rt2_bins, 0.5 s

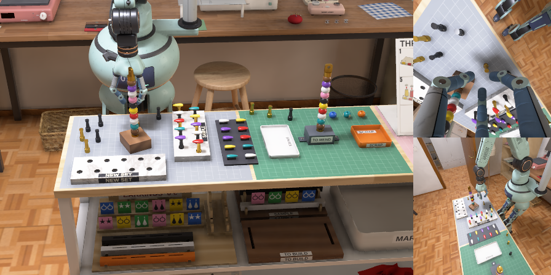R 354 2 106, -1 0 -100, -35 94 0, 32, tips 0 -24 147, 20 12 147, -20 12 147. Base. Camera 1926 93 965, -84 8 -54, 8 100 1

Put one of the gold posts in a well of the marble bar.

0 124 138 90 126 128 124 198 128 128 128 128 128 128 128 128 128 128 128 128
